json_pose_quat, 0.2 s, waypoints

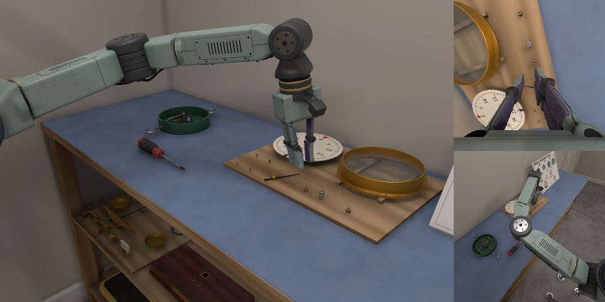R 783 -295 84, 11 -10 -99, -95 29 -13, 20. Base. Camera 201 -767 444, 56 71 -42, 77 -63 -3
{"arm": {"position": [0.783, -0.295, 0.084], "rotation": [0.016, -0.591, 0.803, -0.071], "gripper": 0.020}, "base": [0.000, 0.000, 0.000]}

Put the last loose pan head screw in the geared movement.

{"arm": {"position": [0.779, -0.342, 0.082], "rotation": [-0.031, -0.559, 0.828, -0.039]}}
